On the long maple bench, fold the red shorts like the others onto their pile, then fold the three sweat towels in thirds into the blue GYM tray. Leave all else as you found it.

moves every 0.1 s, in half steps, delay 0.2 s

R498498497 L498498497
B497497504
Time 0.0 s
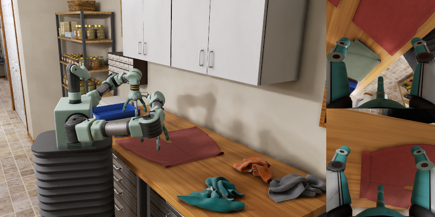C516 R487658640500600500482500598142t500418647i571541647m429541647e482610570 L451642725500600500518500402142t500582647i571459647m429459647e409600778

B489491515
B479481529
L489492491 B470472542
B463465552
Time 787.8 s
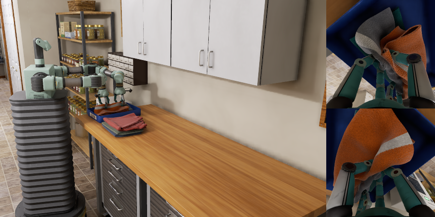C516 R376670857507600502444502583020t500479645i495500643m474511646e374604785 L406670876501600499558499418012t500526646i502493646m492494643e342599907

R501492494518500512500 L500492493518500512500
R500494493516500513500m527488486 L498492494518500512500
R500494493516500513500 L498496497520500511500
R498496494518500512500 L499494496520500511500
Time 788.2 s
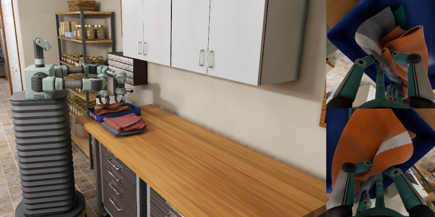C516 R376669856499599512444489582020t500479645i495500643m475511646e376608778 L406669876493599509557511419013t500526646i502493646m492494644e347596898

R499496496518500512500 L499496496519500513500
R501496494518500512500 L498496494519498513500
R501496494518500512500 L498496494519500513500
R500496493518500512500 L498496494518500512500
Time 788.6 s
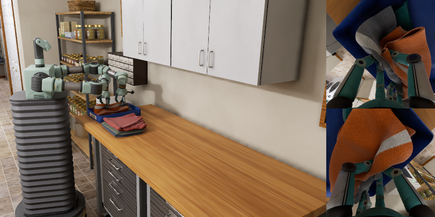C516 R376668856491597523445476580020t500479645i495500644m475511646e377613771 L406668875486597520556524421013t500525646i502493646m492494644e351595889

R498496494518500512500 L498498497518500512500t500479491
R498498494518500512500 L498498497518500512500
R498498497515500511500 L495496496517500510500
R498498497511502509500 L495496496513500508500
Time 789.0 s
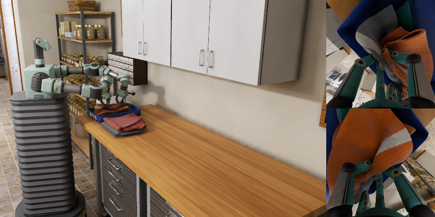C516 R377668855483592535448461576020t500479644i495500644m475511646e377618765 L407668875477592532553539425013t500525645i502493646m492493644e354597877

hold
R497498500503500500500
hold
hold
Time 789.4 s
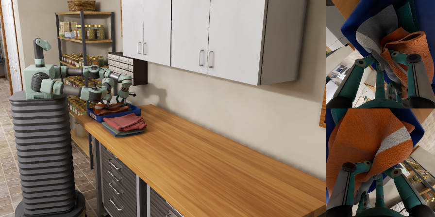C516 R377668855478588542451453573020t500479644i495500644m475511646e377622762 L407668874472588538551547428013t500525645i502492647m492493644e356600867

hold
hold
hold
hold
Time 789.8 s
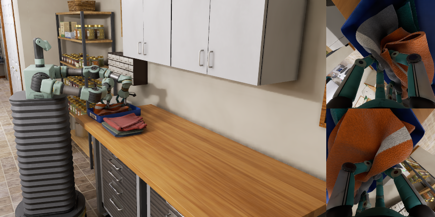C516 R377668855478588542451453573020t500479644i495500644m474511646e377622761 L407668874472588539551547428013t500525645i502492647m492493644e356600867

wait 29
R498498497 L492498499
R499502496 L493500497
R501506494 L492504496500500500500
R503508493497500500500 L493506493499500498500
R503508493 L493508493
